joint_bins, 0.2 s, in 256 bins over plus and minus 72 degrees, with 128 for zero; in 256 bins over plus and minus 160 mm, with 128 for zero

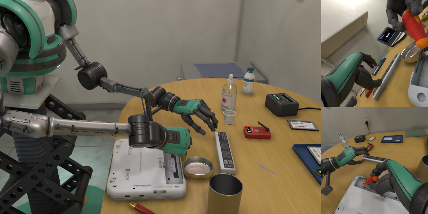R joints 29 75 -42 100 120 -31 4, 497 -257 99, -7 73 -68, 100 5 -5, 16, tips 15 30 124, 24 60 125, 6 62 125, -10 43 56, -22 42 51. L joints 32 -5 -39 71 -4 -12 0, 620 -146 72, 68 -27 -69, -45 59 -67, 44, tips 15 -17 124, 23 -76 125, 6 -76 125, -10 -40 66, -22 -39 59. Torso joints 237. Camera 439 -1012 574, 2 90 -43, 100 -3 0

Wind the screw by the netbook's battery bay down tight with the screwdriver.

128 128 128 128 128 127 128 3 128 128 128 128 128 128 128 128 128 128 128 128 128 128 128 128 129 127 128 127 128 130 117 128 128 128 128 128 128 128 128 128 128 128 128 128 128 128 128
